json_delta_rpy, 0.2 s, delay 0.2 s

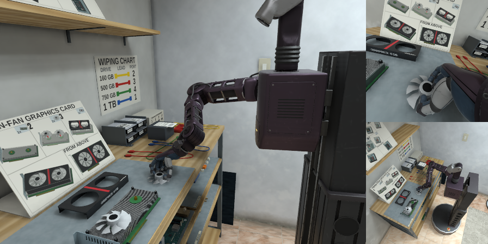R 456 11 16, 16 43 -89, 94 -34 0, 21, tips 13 16 90, 14 62 91, 5 37 62, -8 34 56, -17 33 50. Base. Camera 176 749 442, 23 -93 -27, -97 -23 -3

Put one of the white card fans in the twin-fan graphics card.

{"arm": {"grip": 0.06, "thumb": {"thumb_x": 0.5, "thumb_y": 6.7, "thumb_z": -0.8}, "index": {"index_x": -0.2, "index_y": -3.5, "index_z": -1.8}, "middle": {"middle_x": 0.2, "middle_y": 0.2, "middle_z": -1.6}, "ring": {"ring_x": 0.0, "ring_y": 0.0, "ring_z": -2.1}, "little": {"little_x": 0.5, "little_y": 1.0, "little_z": -1.1}}}
